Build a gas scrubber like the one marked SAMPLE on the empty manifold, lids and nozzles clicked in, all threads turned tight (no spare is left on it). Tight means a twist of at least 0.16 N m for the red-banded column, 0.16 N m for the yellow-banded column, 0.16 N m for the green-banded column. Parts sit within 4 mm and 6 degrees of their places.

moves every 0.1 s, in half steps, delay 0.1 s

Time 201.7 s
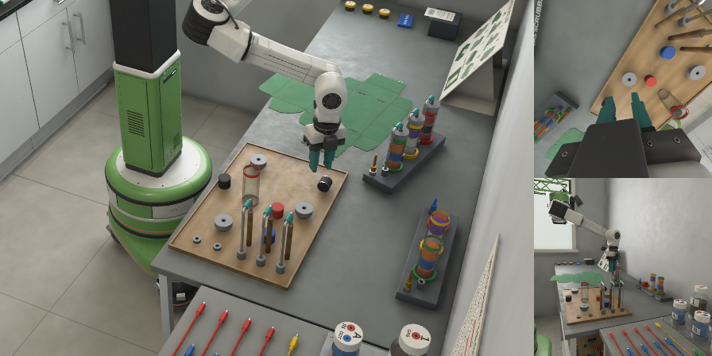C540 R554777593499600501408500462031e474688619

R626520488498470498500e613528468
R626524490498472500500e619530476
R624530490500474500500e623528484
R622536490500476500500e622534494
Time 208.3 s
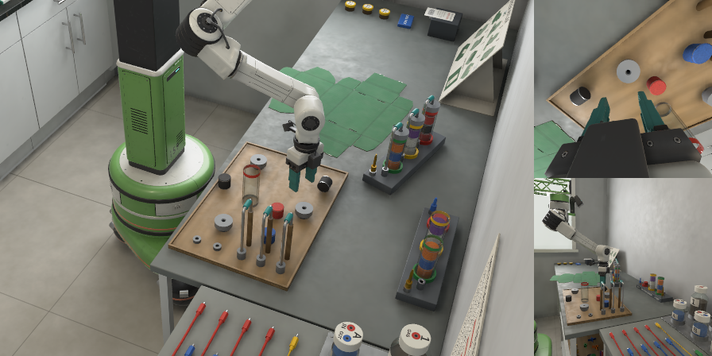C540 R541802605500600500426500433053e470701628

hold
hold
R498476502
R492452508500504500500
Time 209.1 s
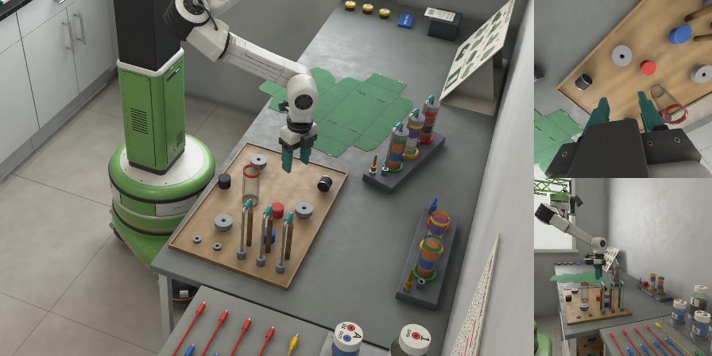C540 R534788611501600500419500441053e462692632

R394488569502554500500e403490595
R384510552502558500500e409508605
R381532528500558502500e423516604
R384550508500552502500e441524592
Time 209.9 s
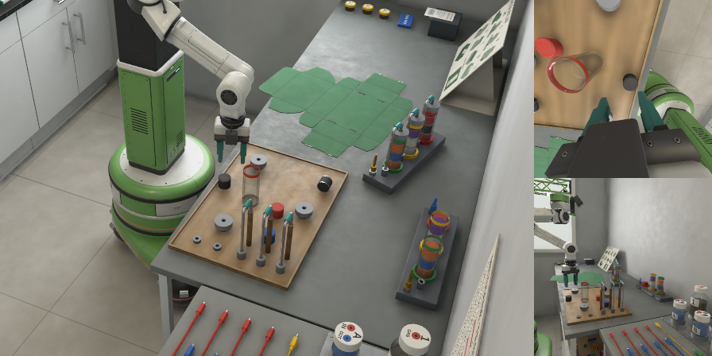C540 R490800624500600500400500506053e432696668

R486542498e504528502
R496524498
R500510500
R500506500
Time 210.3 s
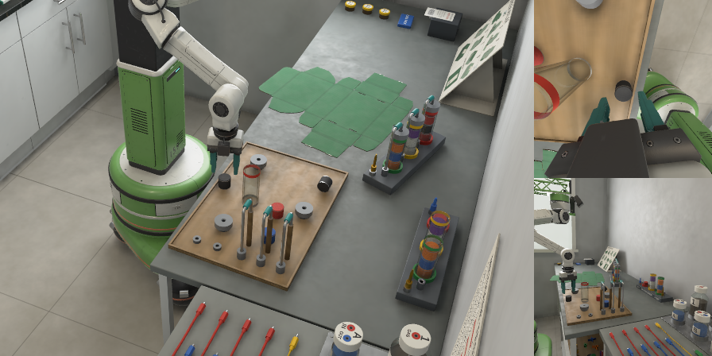C540 R487808623500600500400500509053e432702670

hold
hold
hold
R502476500500508500500
R500452498500516500500
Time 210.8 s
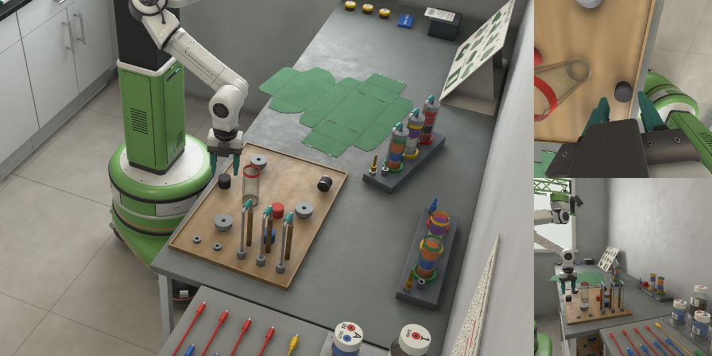C540 R487809623500600500400500509053e432703670

R498426486500528500500
R499414468500540500500
R498428436502552500500
R497462412502558500500e519488455
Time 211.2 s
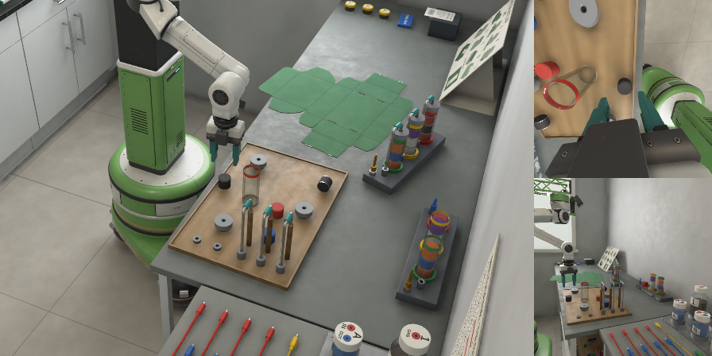C540 R487795620500600500404500528053e431695671

R498522428500556500500
R499574464500550502500
R500588490500538500500
R500570498498526500500
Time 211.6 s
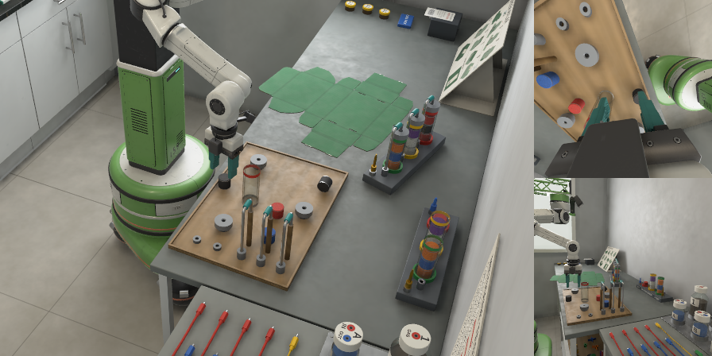C540 R487797607500600501422500563053e435701664

R500542500498514500500
R500522500500506500500
R500510500
R500506500500502500500
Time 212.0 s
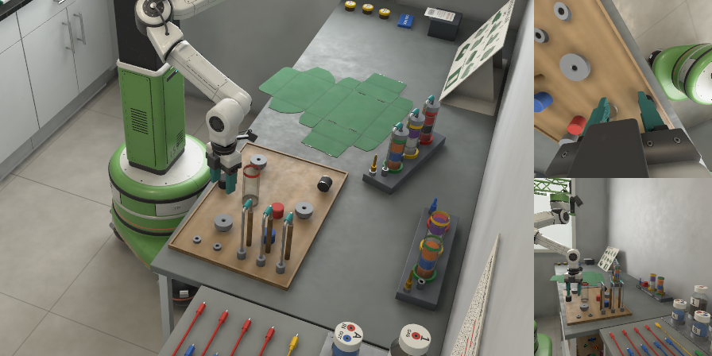C540 R486808606500600500431500573053e437710664

R500504500
hold
hold
hold
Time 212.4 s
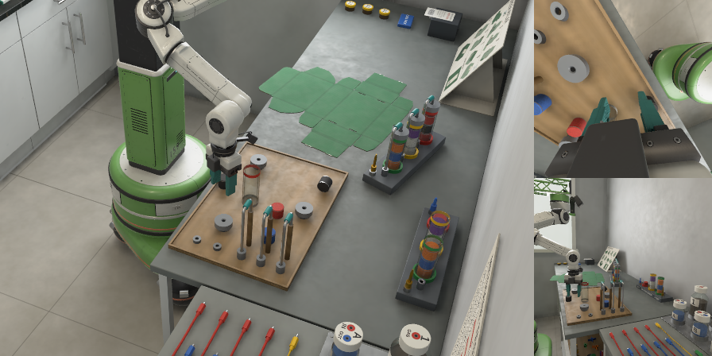C540 R486809606500600500432500573053e437711664

R494516500
R488534500e506514498
R490540500
R496536500
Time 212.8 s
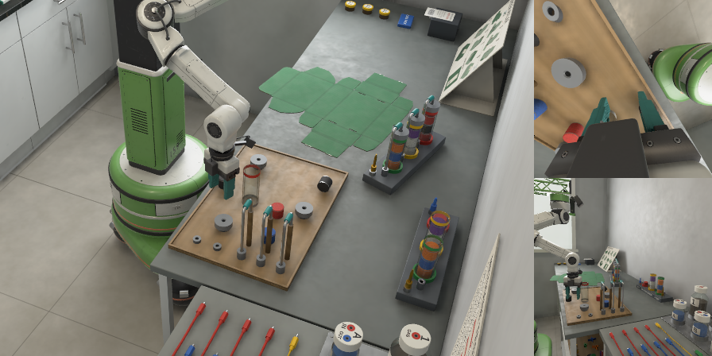C540 R485813606500600501432500573053e437712664

R500522500
hold
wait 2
R500500500498500500478
hold
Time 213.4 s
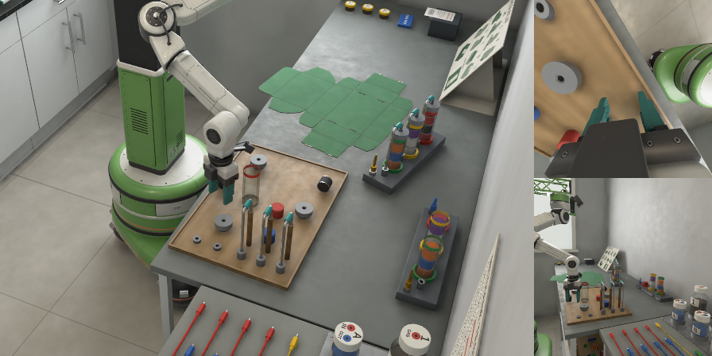C540 R485817606500600500432500573053e439715664

hold
hold
hold
hold
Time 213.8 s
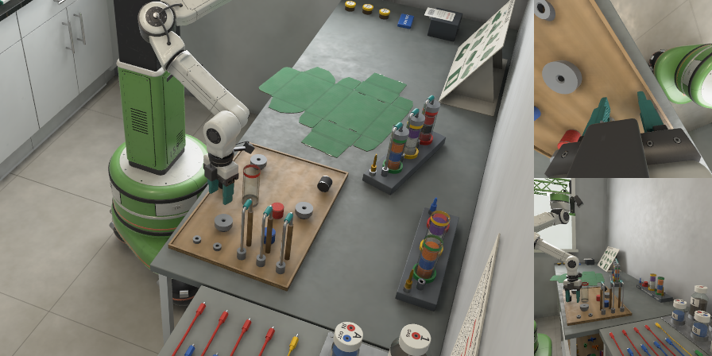C540 R485817606500600500432500573047e438716664

hold
hold
R500486500
R500464500
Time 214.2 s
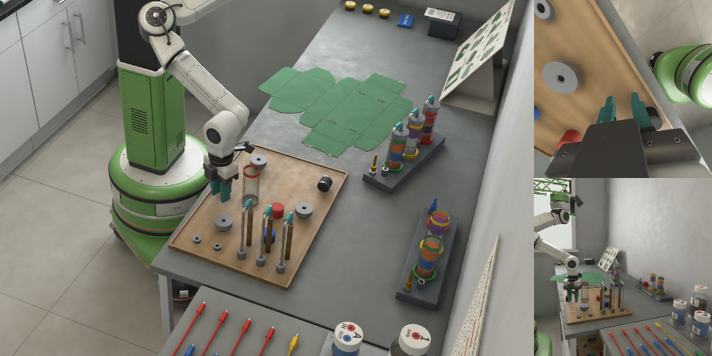C540 R485817606500600500432500573031e438716664

R504434500500498502500
R508406498e484438495
R518386499502496500500e486422490
R532378497502492498500e490418488
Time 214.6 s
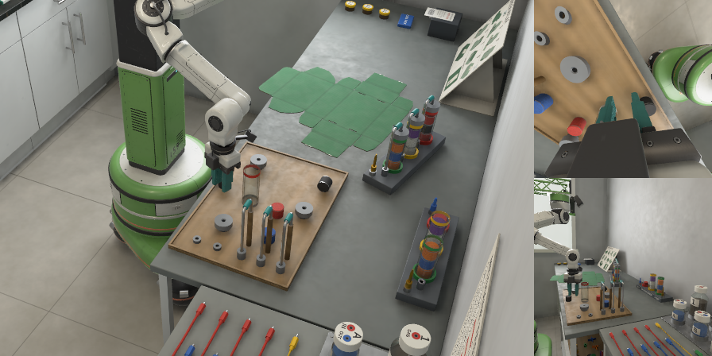C540 R486805606499600499431500573031e436708664

R552382496500486500500e505422472
R572392492500480500500e519434457
R594412489502472500500e536452437
R612438488502464500500e551470424
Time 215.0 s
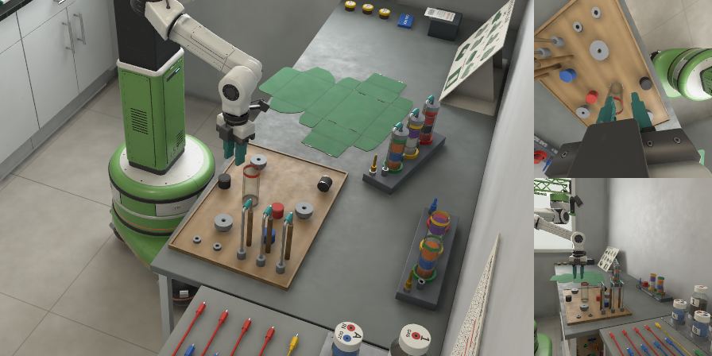C540 R496780605500600499425500566031e436691659

R624462488500456500500e563484414
R629480486500450500500e577494410
R633494484500446500500e589504411
R635502484500444498500e597508415
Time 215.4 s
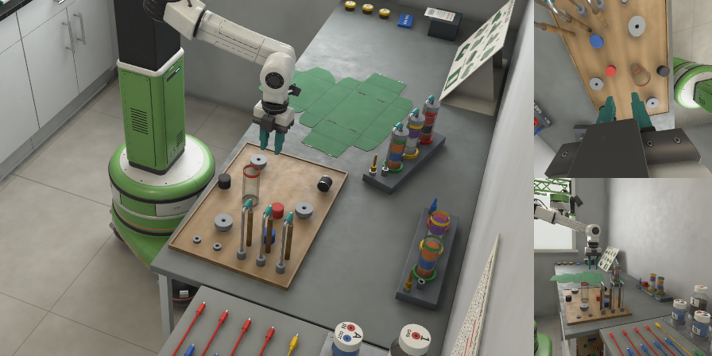C540 R521770602499600500408499540031e449687642

R633506486500444498500
R631510486500444500500
R631518486500444500500
R631522486500444500500e620516448
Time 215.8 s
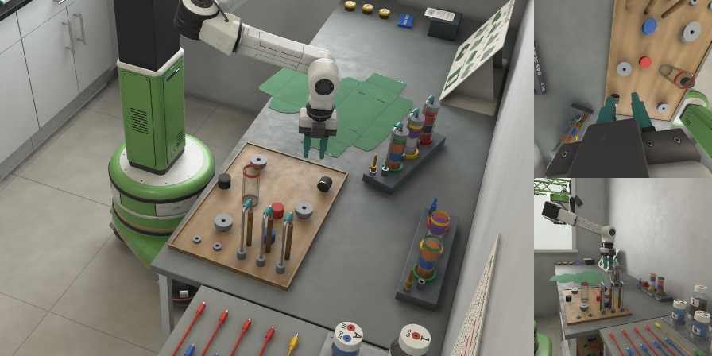C540 R549772599500600500400500499031e471690625

R629528486500446500500e621518458
R629530486500448500500e625526468
R627536486500450498500e625530478
R625542486500454498500e626532488
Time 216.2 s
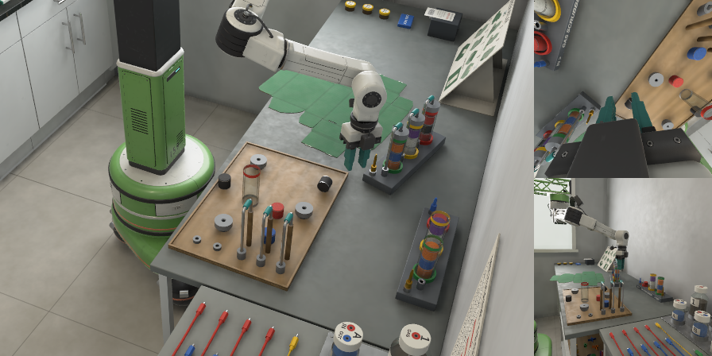C540 R577777596499600500408499460031e497694616

R617548486498462498500e622536498
R608554488498468500500e614540510
R584556489498476500500e594540515
R552554492500486498500e564536514
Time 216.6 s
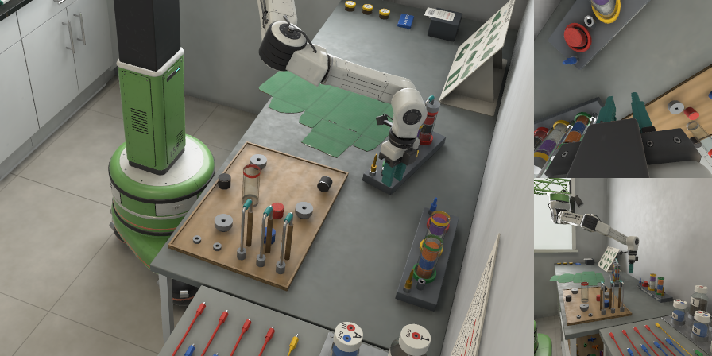C540 R602787593499600500424500435031e524702615

R524538495498494498500
R506518498
R500504498
hold
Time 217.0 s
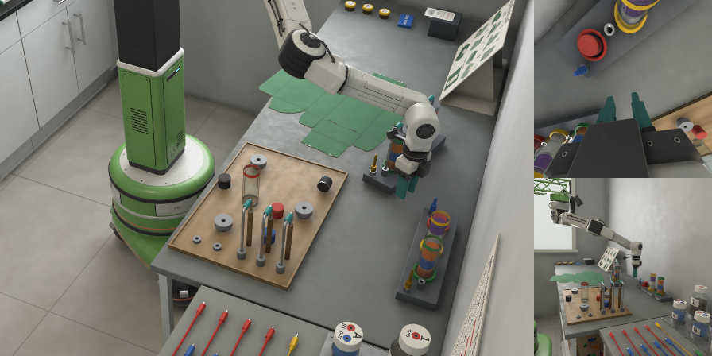C540 R610796593500600500429500430031e533707618

hold
B503499500
B509497500
B517495500
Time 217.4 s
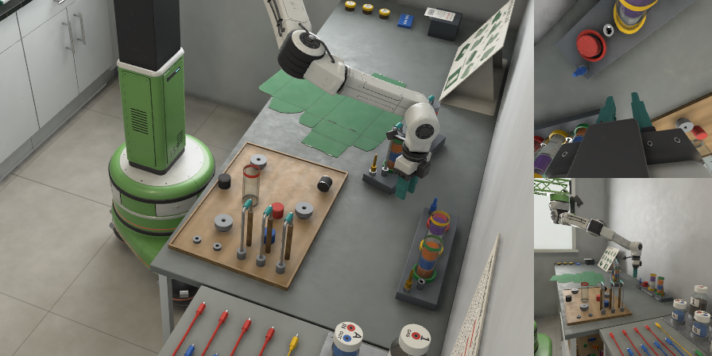C540 R610796592500600500429500430031e533707617

B522494500
B520494500
B513496500
hold
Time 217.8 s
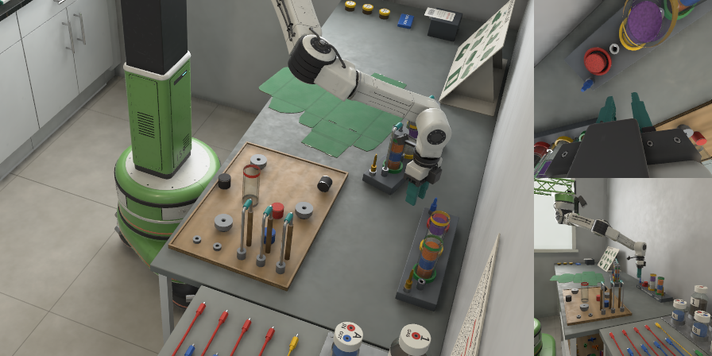C540 R617796587500600500428500430031e540707612

hold
hold
hold
R520498499500504500500
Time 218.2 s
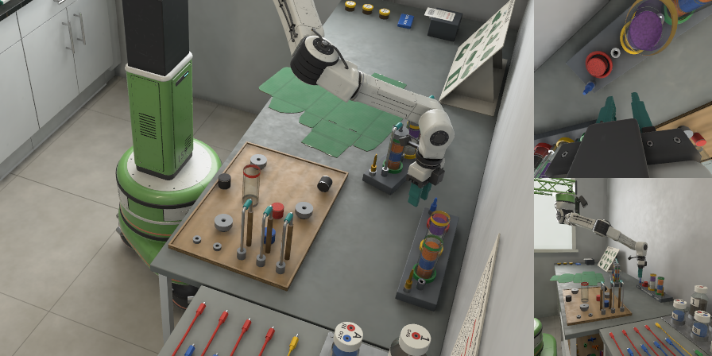C540 R617796586500600500428500430031e541707611

R544494495500508500500
R568492492502514500500
R576494490502516500500
R564510492500514500500
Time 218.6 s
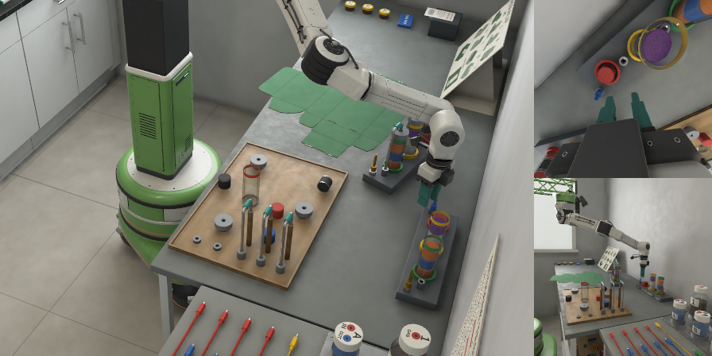C540 R625795585500600500425500434031e549708614

R540524495
R518524499
R506514498
R500508498500502500500
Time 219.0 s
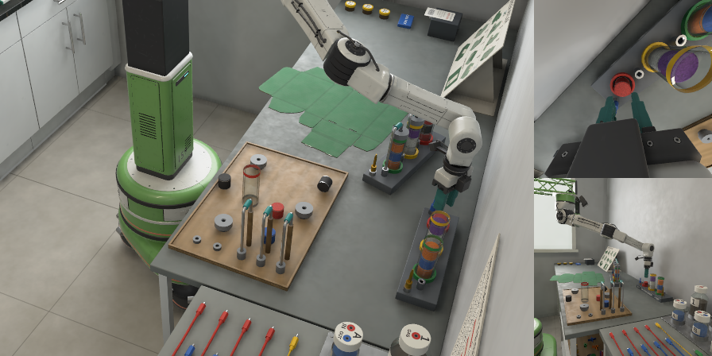C540 R635798584500600501421500439031e562712619

R500506500
R500502502500500500500e502494500
hold
hold
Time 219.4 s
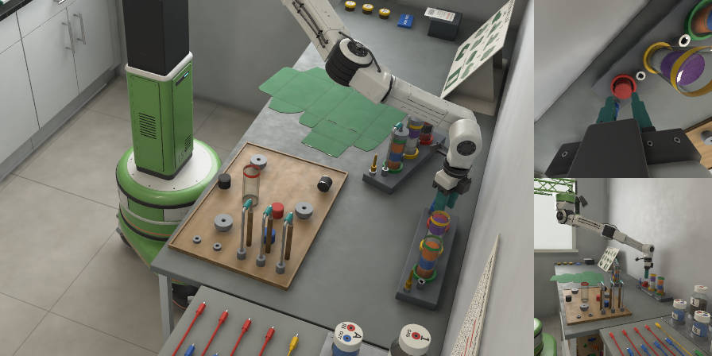C540 R635800584499600501420500440031e563712620

R500500500
R498498500500500500526
R486484508502504502500
R467470515504508502500
R437470530510518506500
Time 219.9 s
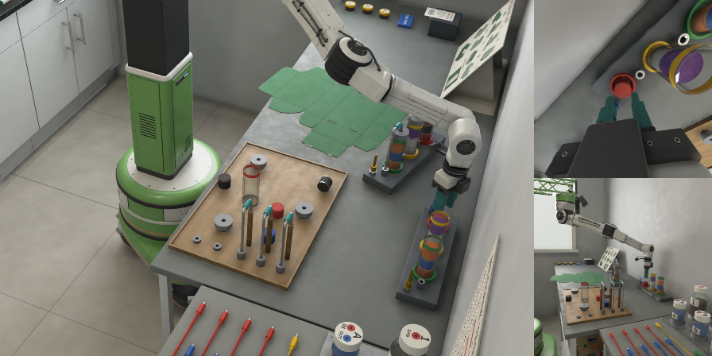C540 R634799584499600501420500440032e562711619

R408482545516530511500e409484465
R392494557524540511500e395494471
R384500562528548511500e393502476
R382504566532552511500e386510486
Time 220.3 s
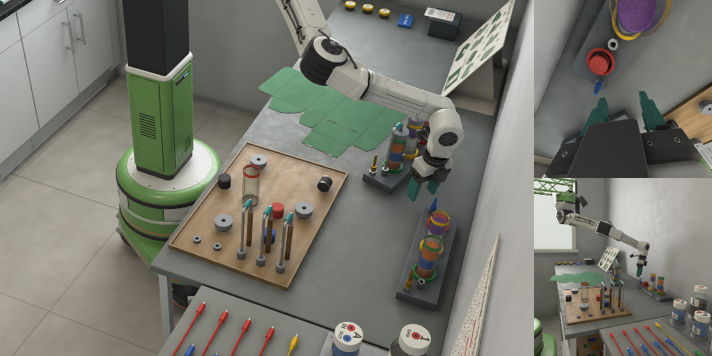C540 R617795593495599512410500457057e543708612

R386506566534552509500e382516496
R388504564536554505500e376522506
R390504562536554501500e365524518
R390504562536552499500e357528533
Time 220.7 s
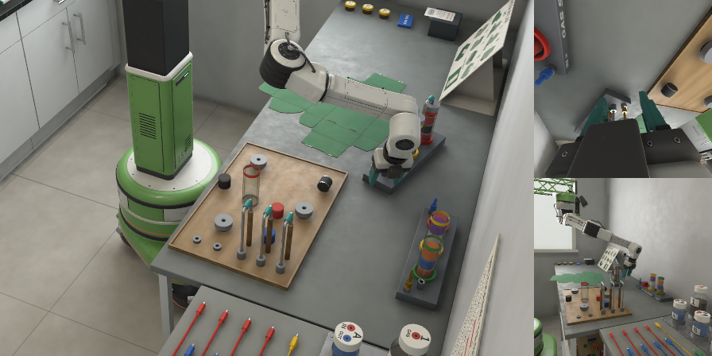C540 R593795606498593535400501494057e518711611

R390506562534550497500e356530547
R396514559530544495500e364530560
R404526553524536493500e382530564
R431538538516524495500
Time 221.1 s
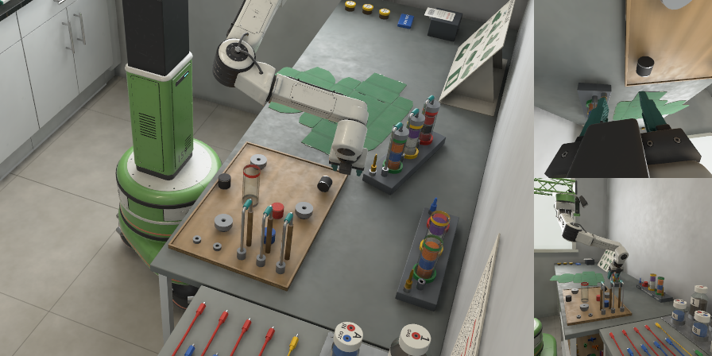C540 R571797619517583554404500530057e488716620

R457542523508514496500
R482534509
R494522504
R500512500
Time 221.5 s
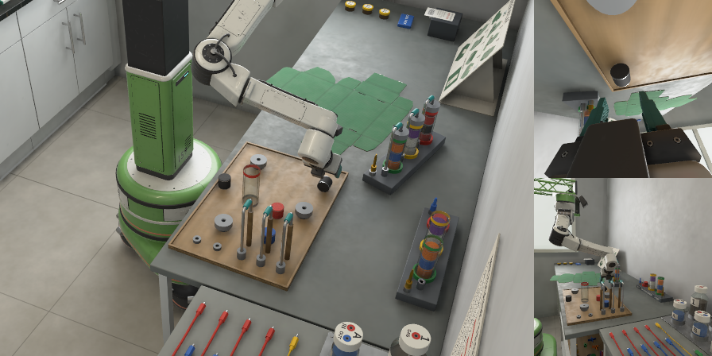C540 R560805624526578557409501541057e477722628

R500506500
R500502500
hold
hold
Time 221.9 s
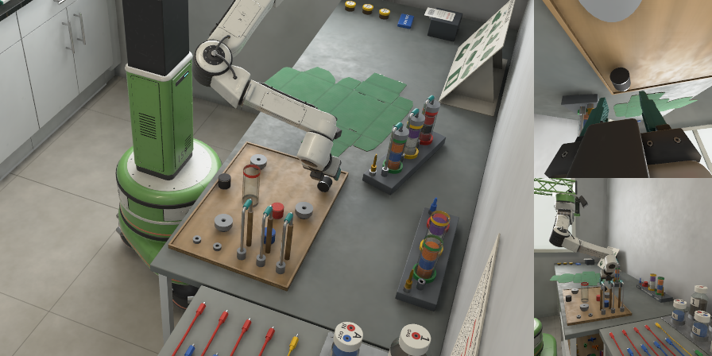C540 R560807624526578557409500541057e477723628

hold
R500512500500498500500
R500524500
R500530500502498500500
R498530500
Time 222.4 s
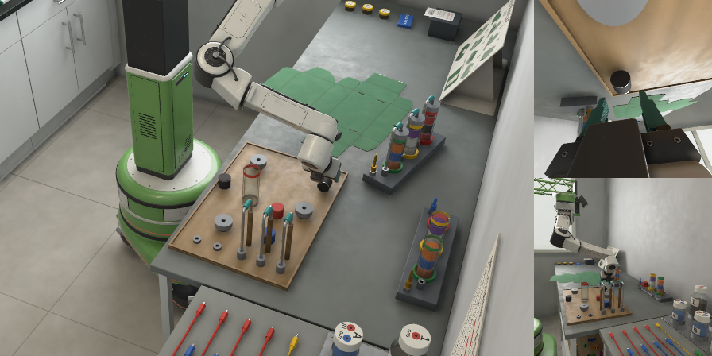C540 R560809624526578557408500540057e478724628

R500530502
R500528500
R500526500
R500524500
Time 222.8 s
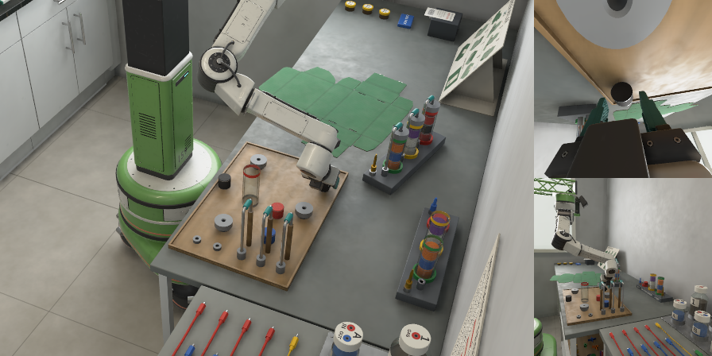C540 R560816624525577558408500540057e481728629

R500514500
hold
hold
R500500500500500500472
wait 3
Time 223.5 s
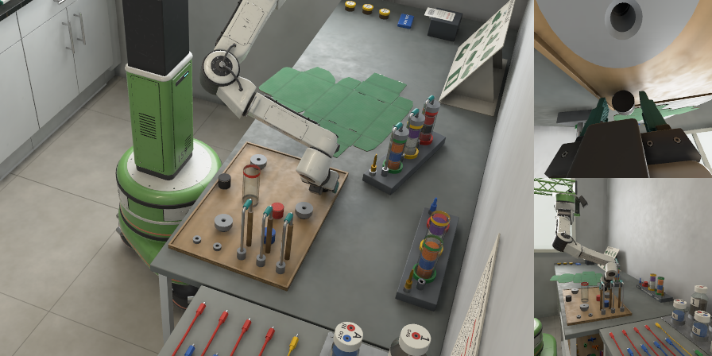C540 R560819624525577558408500540057e482730629

hold
hold
hold
hold
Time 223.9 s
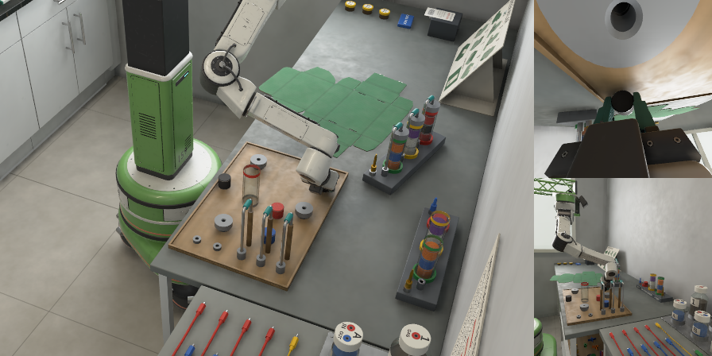C540 R560819624525577558408500540036e482730629

R500496500
R500476500498500502500
R502458496496496502504
R509454482484486505500
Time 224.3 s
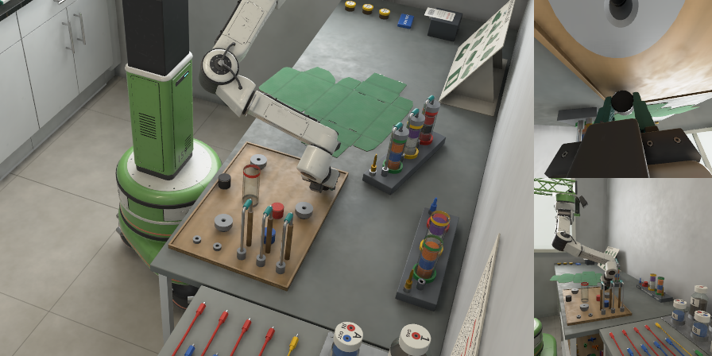C540 R560816624524578557408500540035e481729629

R519460469472474509500e527446459
R523474461464466511500
R521486459460464509500
R521494461458462507500
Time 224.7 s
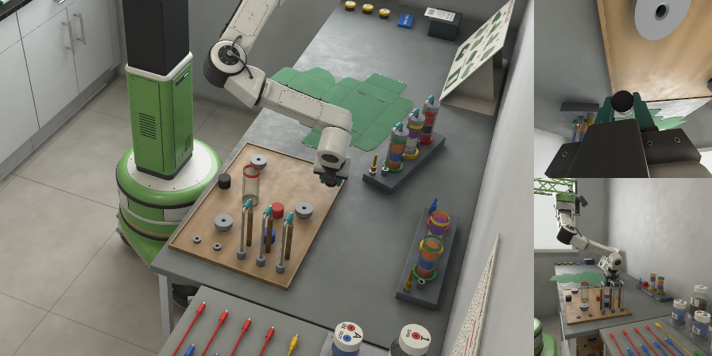C540 R564809618509590543402500521035e486719622

R519494461456462505500
R521496463456462501500
R521494463456464499500
R523494465458464495500
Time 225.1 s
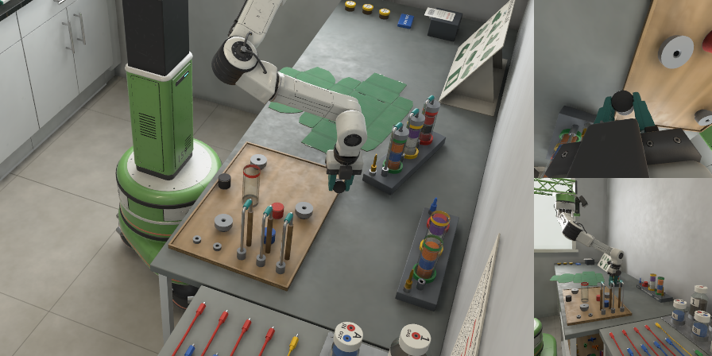C540 R568808609499599514400500493036e492713617

R523494465458462491500
R525494465458462489500e492498502
R527492465458464487500e490506506
R529490467459464483500e480512511
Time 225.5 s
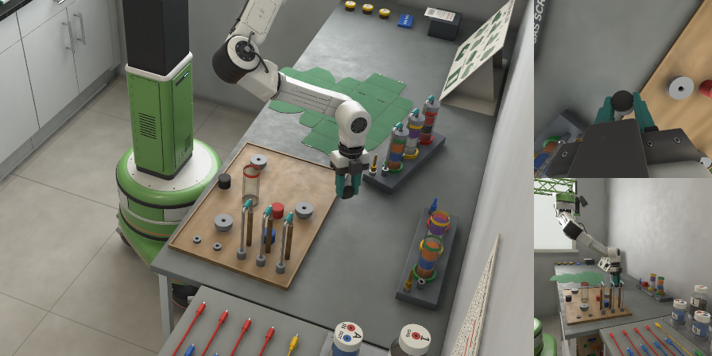C540 R574807602506598484406500466036e493712617

R529490467461462481500
R531488467463462477500
R533488465463462475500
R533490465465462473500
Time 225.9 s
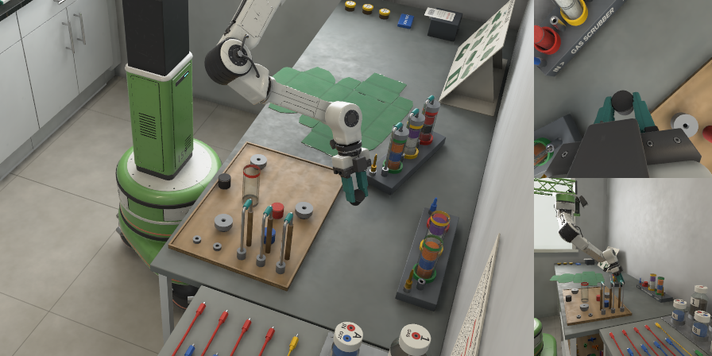C540 R580804595528588462419500442036e488716620

R537496465467464471500
R537514465471466469500
R535534467475468471500
R523550477485478479500
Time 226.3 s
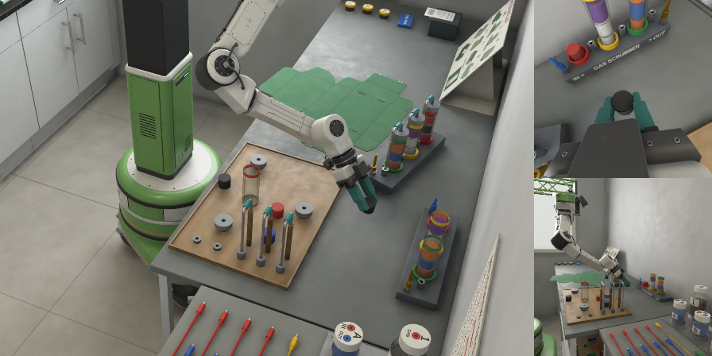C540 R588806588555570455436500423036e481728629

R510554488492488490500
R504540494
R500522498
R498510498
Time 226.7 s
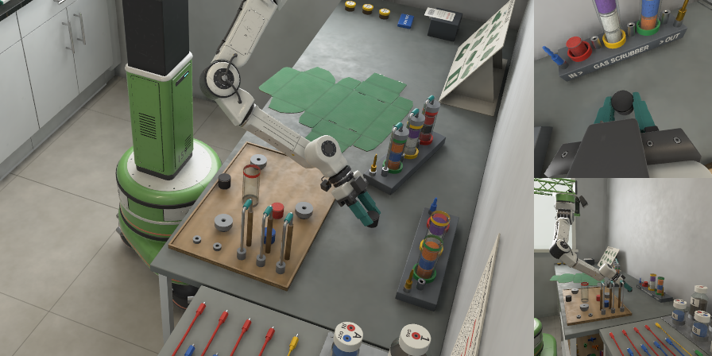C540 R591815586563563456443500418036e482742638

R498506498
R500504500
hold
hold
